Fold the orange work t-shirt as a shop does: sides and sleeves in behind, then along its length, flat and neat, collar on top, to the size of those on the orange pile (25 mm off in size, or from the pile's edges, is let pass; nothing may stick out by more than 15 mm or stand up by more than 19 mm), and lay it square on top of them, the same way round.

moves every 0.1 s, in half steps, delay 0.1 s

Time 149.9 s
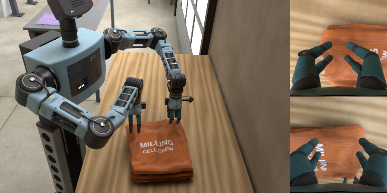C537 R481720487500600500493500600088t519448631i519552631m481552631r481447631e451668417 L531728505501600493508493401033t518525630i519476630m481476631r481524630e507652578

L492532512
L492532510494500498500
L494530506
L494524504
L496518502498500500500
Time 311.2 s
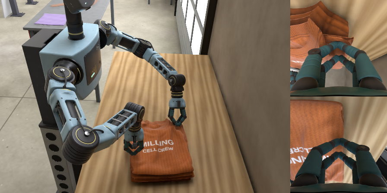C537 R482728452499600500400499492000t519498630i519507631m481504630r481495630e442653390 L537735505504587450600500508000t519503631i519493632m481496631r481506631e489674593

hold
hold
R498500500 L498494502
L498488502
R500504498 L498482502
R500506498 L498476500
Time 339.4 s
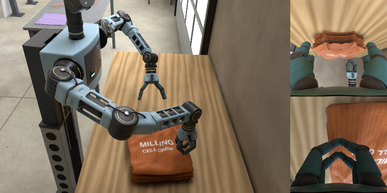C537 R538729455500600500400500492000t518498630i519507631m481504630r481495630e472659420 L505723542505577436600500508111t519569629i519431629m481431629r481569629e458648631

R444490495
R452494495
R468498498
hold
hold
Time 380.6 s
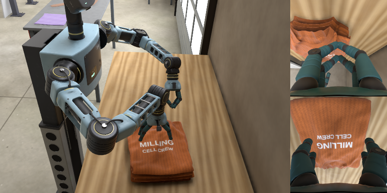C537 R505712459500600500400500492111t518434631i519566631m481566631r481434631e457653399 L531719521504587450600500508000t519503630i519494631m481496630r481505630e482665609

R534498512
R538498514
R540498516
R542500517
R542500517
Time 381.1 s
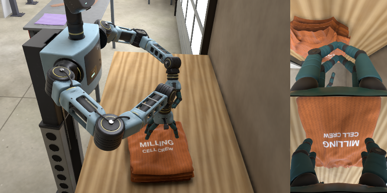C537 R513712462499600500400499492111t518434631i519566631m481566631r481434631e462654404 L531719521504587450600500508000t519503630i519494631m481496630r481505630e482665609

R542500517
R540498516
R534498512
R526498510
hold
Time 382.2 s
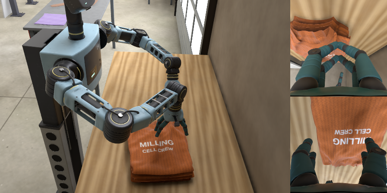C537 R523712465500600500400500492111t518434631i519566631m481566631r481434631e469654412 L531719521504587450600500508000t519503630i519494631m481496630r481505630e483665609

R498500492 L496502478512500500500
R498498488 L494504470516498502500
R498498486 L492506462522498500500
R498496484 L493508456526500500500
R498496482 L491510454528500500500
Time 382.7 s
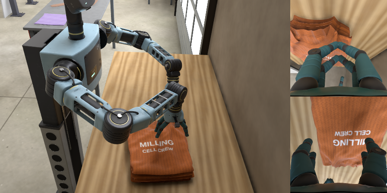C537 R524712464500600500400500492111t518434631i519566631m481566631r481434631e468654411 L531721516503591459600500508000t519503630i519494631m481496630r481505630e486666604

R498496482 L493512454528500502500
R498498484 L493512456528500502500
R500498484 L493516456528500502500
R500498484 L493516456528500500500
R500496484 L491518454526500500500
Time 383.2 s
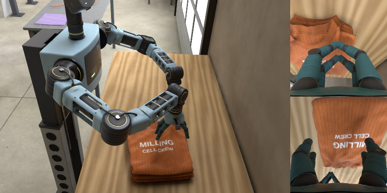C537 R524711460500600500400500492111t518434631i519566631m481566631r481434631e467653409 L530724507501598478600501508000t519503630i519494631m481496630r481505630e494667590

R498496484 L491518454526500500500
R498496484 L493520454526500500500
R498498484 L494524462524500500500
R498498484 L494528470518500500500
R498498486 L496530482
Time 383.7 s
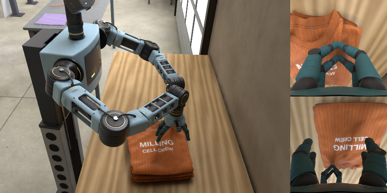C537 R524711457500600500400500492111t518434631i519566631m481566631r481434631e466653407 L528729499500600497600500508000t519503630i519494631m481496630r481505630e498667572

R498496488 L496530490
R500496492 L498526496
R500498494 L498520500
L498512502500500500500t500471479
hold
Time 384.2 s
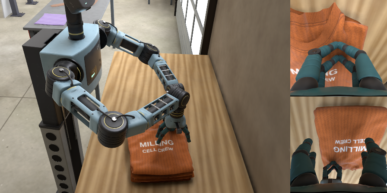C537 R524710454500600500400500492111t518434631i519566631m481566631r481434631e465653406 L528734497500600500600500508000t519503630i519494631m481496630r481505630e498668566

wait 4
R498498504
L498500502
hold
hold
hold
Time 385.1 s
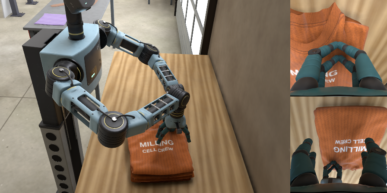C537 R524711454500600500400500492111t518434631i519566631m481566631r481434631e465653406 L528735497500600500600500508000t519502630i519494631m481496630r481505630e497668566

hold
L498502502
R498498502 L498506502
L498508502
L498508502
L498508502
L498508502
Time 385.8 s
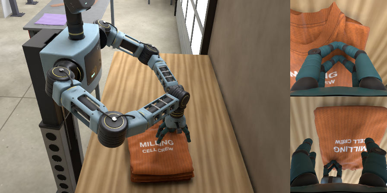C537 R524710454500600500400500492111t518434631i519566631m481566631r481434631e465653406 L528736497500600500600500508000t519502630i519494631m481496630r481505630e497669566

L498510502
L498510500
L498510500
L498510502
L498508502
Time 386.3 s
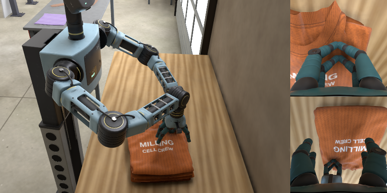C537 R524710454500600500400500492111t518434631i519566631m481566631r481434631e465653406 L528738497500600500600500508000t519503630i519494631m481496630r481505630e497670566

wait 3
L498508502
hold
hold
L498498502
L498488502
L498474502
L498460502
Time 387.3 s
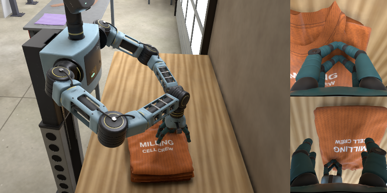C537 R524711454500600500400500492111t518434631i519566631m481566631r481434631e465653406 L528737497500600500600500508000t519503630i519494631m481496630r481505630e497669566

L498450506
L496448512
L490452530494500500500
L485458550486500500500
L481464570480500500500
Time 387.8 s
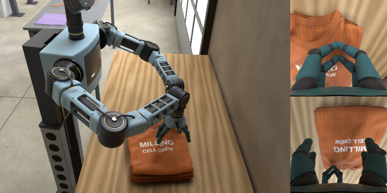C537 R524710454500600500400500492111t518434631i519566631m481566631r481434631e465653406 L528727499501600498600500508000t519502630i519494631m481496630r481505630e498666570

L479470578476500500500t500473480
L477474578474500500500
L475480574474500498500
L473482570474500498500
L471484568474500500500
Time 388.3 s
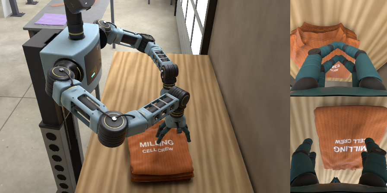C537 R524710455500600500400500492111t518434631i519566631m481566631r481434631e465653406 L523721515503598479600499508000t519503630i519494631m481496630r481505630e491665597

L471484568474500500500
L469486568474500500500
L467488568474500498500
L467490566474500498500
L467492560476500500500
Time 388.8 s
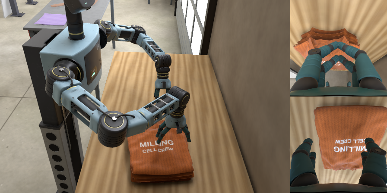C537 R524710455500600500400500492111t518434631i519566631m481566631r481434631e465653406 L518719528504593462600500509000t519503630i519494631m481496630r481505630e480662613

L471494552480500500500
L475496542484500500500
L482498530488500500500
L488498518
hold
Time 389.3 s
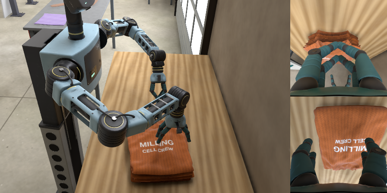C537 R524710455500600500400500492111t518434631i519566631m481566631r481434631e465653406 L513718537505587451600500509000t519503630i519494631m481496630r481505630e468655625

hold
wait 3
L498500498
L498500496
hold
hold
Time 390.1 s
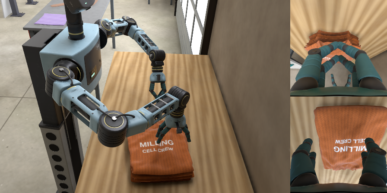C537 R524710455500600500400500492111t518434631i519566631m481566631r481434631e465653406 L512718537504587450600500509000t519503630i519494631m481496630r481505630e467654626

hold
R492498500 L494498502t500474481i500540466m500539467r500462467
R488498498 L492496504t500497498i500518490m500517491r500483491
R482500498 L488494510t500542507i500466506m500466507r500535507
R476500498 L486494512t500585488i500423491m500414486r500577492
R470500498 L484492516t500579486i500414483m500418486r500586483
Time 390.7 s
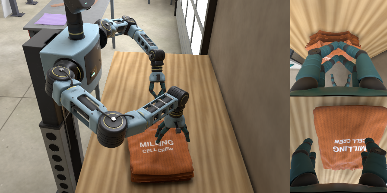C537 R523710455500600500400500492111t518434631i519566631m481566631r481434631e464653405 L512717538504587450600500509000t519509632i519494631m481494632r481507632e466653626

R468498498 L482492516t500552480i500433476m500434476r500567476
R466498496 L480492518t500522484i500467480
R466498496 L480492518
R466500496 L480492518
R466500498 L480490518m500498498
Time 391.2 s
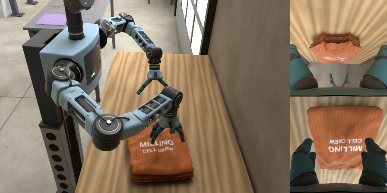C537 R517710454500600500400500492111t518434631i519566631m481566631r481434631e461653402 L508716541504587450600500509111t519593615i519407614m481408615r481593615e462650629

R464500498 L480490518
R464500498 L480490518
R464498498 L480492518
R466498496 L480492518
R468498496 L482492518
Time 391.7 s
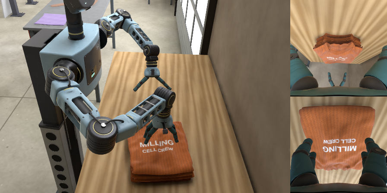C537 R510710454500600500400500492111t518434631i519566631m481566631r481434631e457653399 L505714545504587450600500509111t519594613i519406613m481406613r481594613e458645631

R470500496 L482492516
R476500498 L486494514
R482500498 L488496510
hold
R494500500
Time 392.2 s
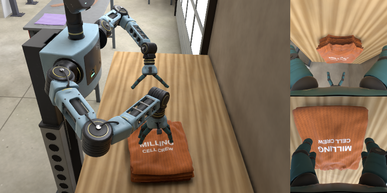C537 R505710453500600500400500492111t518434631i519566631m481566631r481434631e454653396 L502713549504587450600500509111t519594613i519406613m481406613r481594613e454641633

L498498500
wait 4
R498498498
hold
hold
R488498494
R478498490
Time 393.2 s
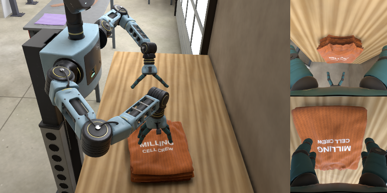C537 R504710453500600500400500492111t518434631i519566631m481566631r481434631e453653396 L501713549504587450600500509111t519594613i519406613m481406613r481594613e454641633

R464498484
R454496477
R446494473
R442494471
R440494471
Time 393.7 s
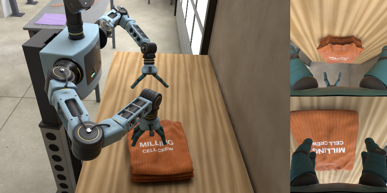C537 R497710449500600500400500492111t518434631i519566631m481566631r481434631e447652392 L501713549504587450600500509111t519594613i519406613m481406613r481594613e454641633

R440494471
R440494473
R440494473
R440496473
R444496473
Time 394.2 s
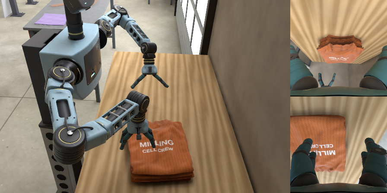C537 R485708443501600500400501492111t518434631i519566631m481566631r481434631e435649386 L501713549504587450600500509111t519594613i519406613m481406613r481594613e454641633

R452496477
R464496484
R478498490
hold
hold
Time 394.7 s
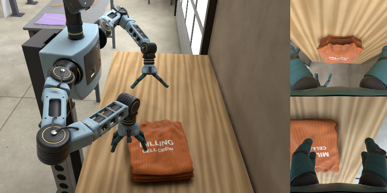C537 R477708439500600500400500492111t518434631i519566631m481566631r481434631e425646383 L501713549504587450600500509111t519594613i519406613m481406613r481594613e454641633

hold
hold
R496498500
hold
hold
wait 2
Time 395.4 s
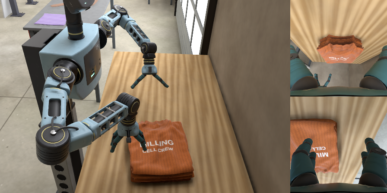C537 R476708439500600500400500492111t518434631i519566631m481566631r481434631e425646383 L501713549504587450600500509111t519594613i519406613m481406613r481594613e454641633

hold
hold
hold
hold
hold
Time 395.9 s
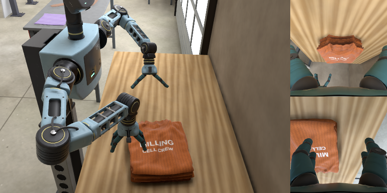C537 R476708439500600500400500492111t518434631i519566631m481566631r481434631e425646383 L501713549504587450600500509111t519594613i519406613m481406613r481594613e454641633

done
